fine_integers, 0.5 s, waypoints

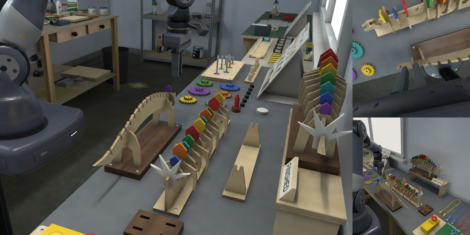R 387 334 191, 0 0 -100, 0 -100 0, 15. Base. Camera 721 -600 491, -30 86 -42, 94 35 4
38736,33369,19081,31394,49,38,1473,0,0,0

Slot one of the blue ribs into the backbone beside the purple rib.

51634,33979,15115,31398,53,44,1473,7,12,-1
